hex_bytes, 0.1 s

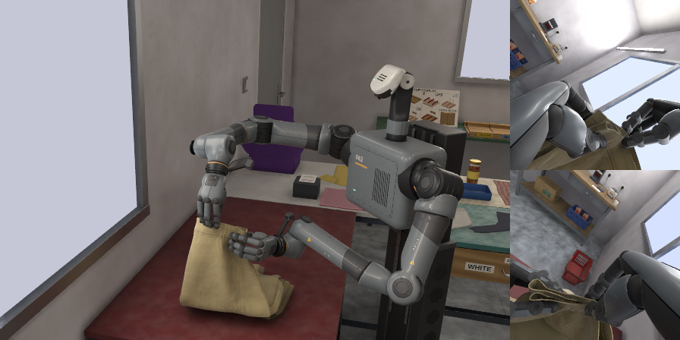R -95 603 1324, -1 100 -4, -24 -4 -97, 0, tips 15 36 124, 24 51 125, 6 52 125, -13 48 121. L -40 645 1320, -97 -26 -1, -3 6 100, 3, tips 16 -33 125, 24 -51 125, 6 -52 125, -13 -48 121. Base. Camera 911, 1 32 95, 100 -3 0

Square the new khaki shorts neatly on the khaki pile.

8027BC8017C98107FEFFF8008008008008008008008008008008008008108127F772081E7F1FFF800800800800800800800800800800800800800800800
